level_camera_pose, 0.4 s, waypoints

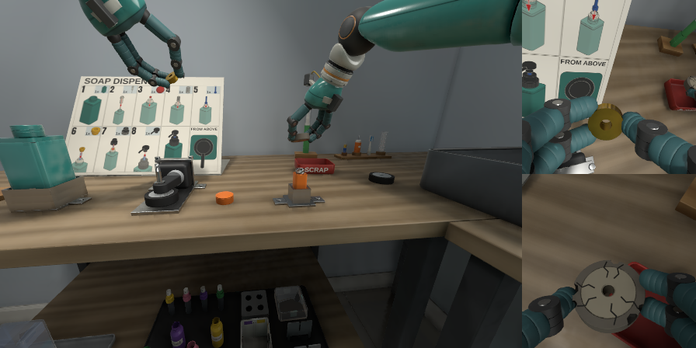R 109 44 511, -30 82 48, 86 2 51, 44, tips 0 -31 145, 12 30 146, -12 30 146. L -181 -85 413, 37 68 64, 92 -34 -17, 16, tips 0 16 145, 12 -16 146, -12 -16 146. Base. Head 24 17. Camera 146, 0 29 96, 100 0 0
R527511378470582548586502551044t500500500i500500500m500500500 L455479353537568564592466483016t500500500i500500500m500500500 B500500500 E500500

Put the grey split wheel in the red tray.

R537515382474585547588500548030t500515496i500488497m500489498 L455479353537568564592466483002t500483493i500513495m500514494 B499500500
